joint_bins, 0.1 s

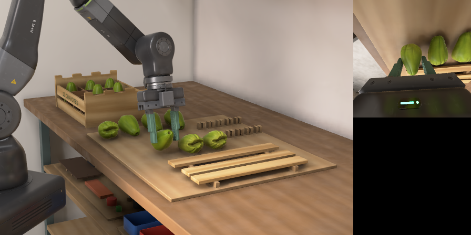R joints 42 28 106 -21 48 -77, 276 -352 60, -18 -20 -96, 76 -65 -1, 50. Torso joints 381. Camera -1004 -939 505, 88 38 -27, 40 -92 1

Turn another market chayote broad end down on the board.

119 131 135 97 134 160 107 128
